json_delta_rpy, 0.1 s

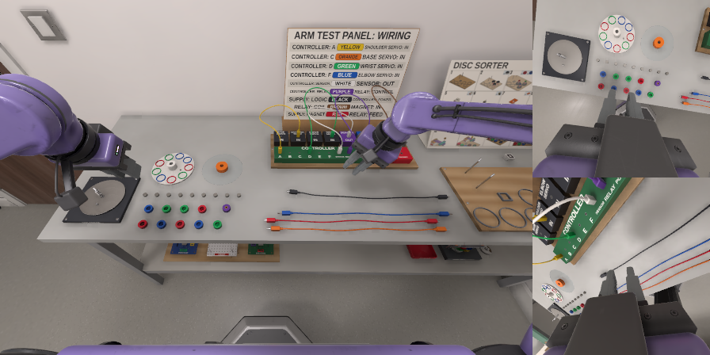R 530 -242 135, 17 25 -95, -53 -79 -31, 21. L 422 291 245, 37 0 -93, 0 -100 0, 21. Head 0 52. Camera 126 0 596, 62 0 -78, 0 -100 0

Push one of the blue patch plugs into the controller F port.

{"right": {"position": {"x": -7.7, "y": 6.1, "z": -1.3}, "rotation": {"roll": 2.4, "pitch": 2.5, "yaw": -2.4}}}
